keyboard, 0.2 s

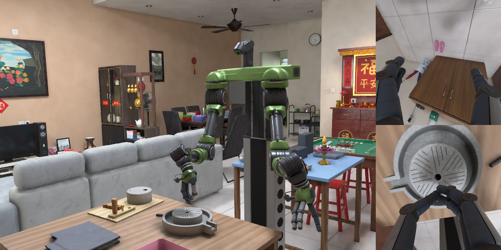R -7 565 1617, 0 100 0, -65 0 76, 0, tips 0 -4 145, 12 5 146, -12 5 146. L 429 534 1189, -3 88 -48, 76 33 56, 126, tips 0 74 146, 12 -72 147, -12 -72 147. Base. Camera 1502, 0 12 99, 100 3 0

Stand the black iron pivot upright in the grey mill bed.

R> a7 r1 w4 e1 z22 thumb 0 -20 2 index 0 19 2 middle 0 16 0 L> a17 f3 w18 e5 x20 thumb 0 -8 0 index 0 8 0 middle 0 8 0
